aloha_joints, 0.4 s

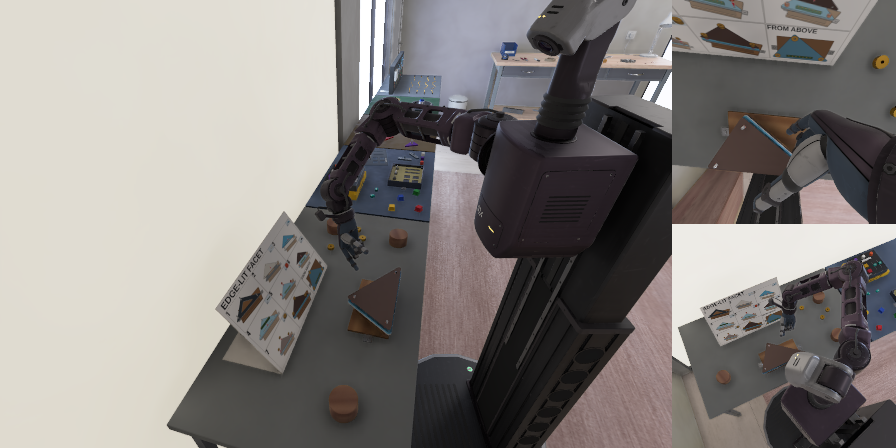R joints 89 53 -123 103 -64 56 -94, 363 -139 882, -56 72 -40, 22 -34 -91, 61, tips 12 -11 103, 13 89 104, 5 36 62, -8 34 55, -18 33 50. Torso joints 695. Base. Camera 406 544 1501, 2 -81 -59, -100 -1 -3
[1.546, 0.925, -2.141, 1.790, -1.123, 0.975, -1.636, 0.75, 0.012, -0.011, 0.103, 0.013, 0.089, 0.104, 0.005, 0.036, 0.062, -0.008, 0.034, 0.055, -0.018, 0.033, 0.050, 0.695, 0.000, 0.000, 0.000]

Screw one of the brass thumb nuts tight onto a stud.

[1.580, 0.951, -2.182, 1.793, -0.944, 0.870, -1.506, 0.75, 0.012, -0.010, 0.103, 0.013, 0.089, 0.104, 0.005, 0.036, 0.062, -0.008, 0.034, 0.055, -0.018, 0.033, 0.050, 0.696, 0.000, 0.000, 0.000]
